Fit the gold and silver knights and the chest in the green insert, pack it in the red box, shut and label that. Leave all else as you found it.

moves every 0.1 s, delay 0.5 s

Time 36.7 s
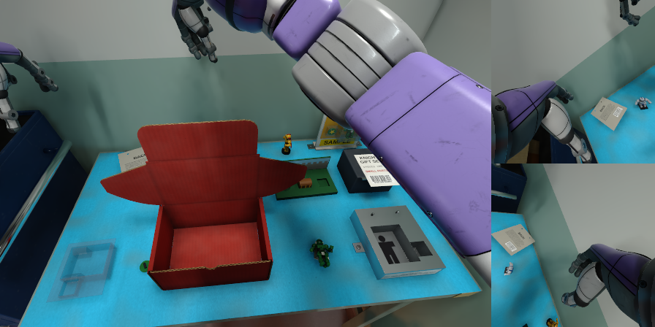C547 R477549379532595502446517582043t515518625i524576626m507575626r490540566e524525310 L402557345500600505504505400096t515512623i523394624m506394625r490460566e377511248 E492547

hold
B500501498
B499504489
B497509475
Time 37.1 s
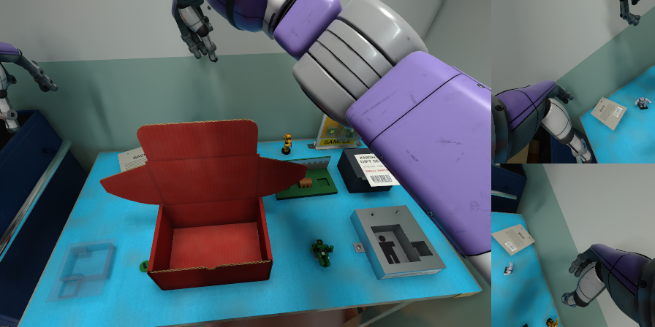C547 R477549379532595502446517582043t515518625i524576626m507575626r490540566e524525310 L402557345500600505504505400096t515512623i523394624m506394625r490460566e378508248 E492547

B496515461
B495520449
B494524439
B494527431
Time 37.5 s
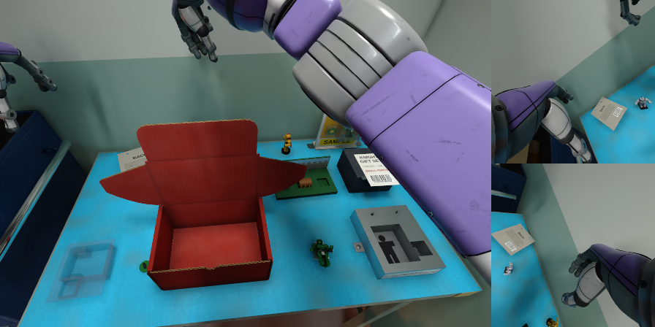C547 R477549379532595502446517582043t515518625i524576626m507575626r490540566e524525310 L402557345500600505504505400096t515512623i523394624m506394625r490460566e377508247 E492547

B494527429
B494528427
B494527429
B494525435
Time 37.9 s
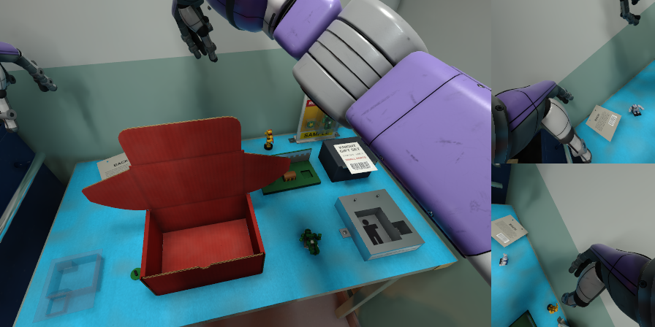C547 R477549379532595502446517582043t515518625i524576626m507575626r490540566e524525310 L402557345500600505504505400096t515512623i523394624m506394625r490460566e377508248 E492547

B495521444
B496517456
B497512468
B498507482
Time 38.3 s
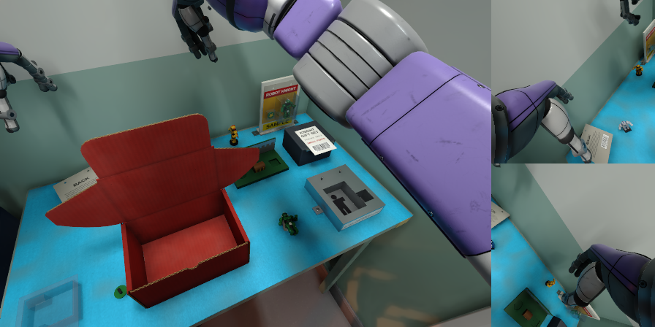C547 R477549379532595502446516582043t515518625i524576626m507575626r490540566e524525310 L402557345500600505504505400096t515512623i523394624m506394625r490460566e378508248 E492547

hold
hold
hold
hold
